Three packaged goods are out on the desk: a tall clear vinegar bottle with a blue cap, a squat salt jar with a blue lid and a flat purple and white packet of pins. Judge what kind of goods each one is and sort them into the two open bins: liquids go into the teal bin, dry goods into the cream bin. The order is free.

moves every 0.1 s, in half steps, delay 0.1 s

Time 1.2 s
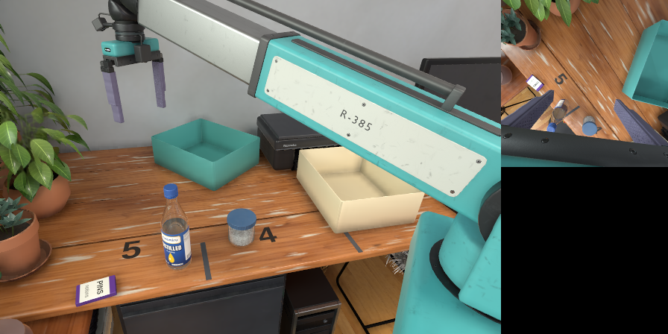C529 R436566437500600500551500586128e455503422

hold
R503502494
R510504483
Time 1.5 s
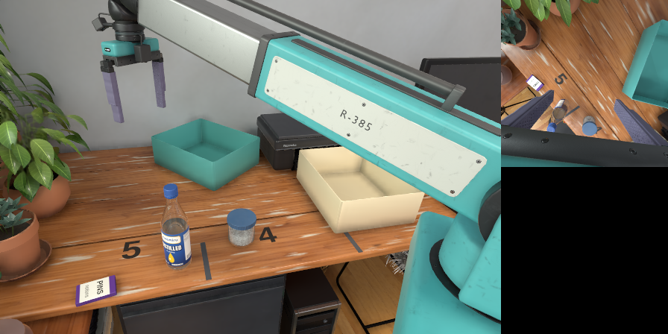C529 R436566437500600500551500586128e455503422

R522508463502500502500
R536512440502500504500
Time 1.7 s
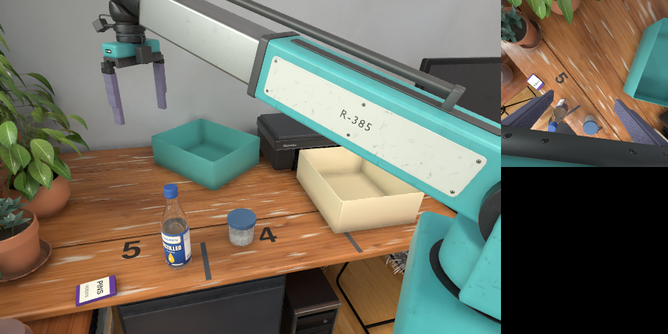C529 R438567435500600500551500586128e456503421

R546518423503500508500
R549520414505498508500
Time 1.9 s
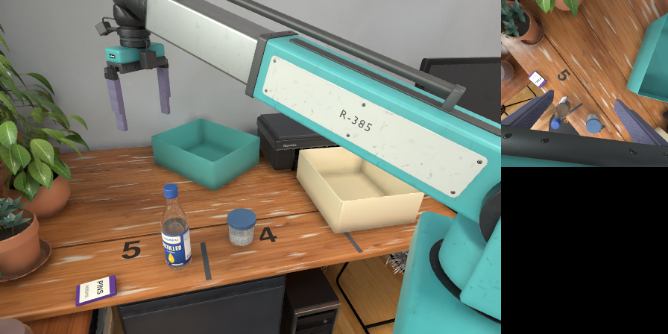C529 R442569427498600501551500586128e461505414

R551522410505498508500
R553524410505500508500
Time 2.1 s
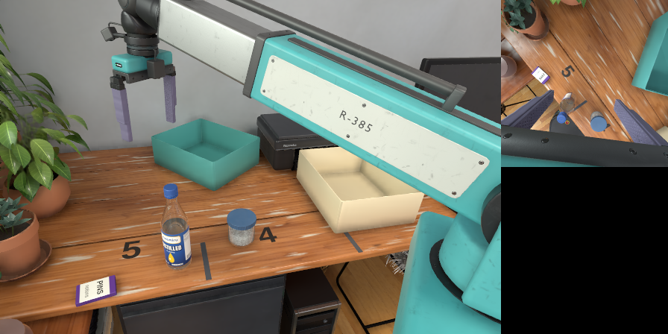C529 R447571418495600504550499587128e469507404

R551530414503500508500
R548540418503498508500
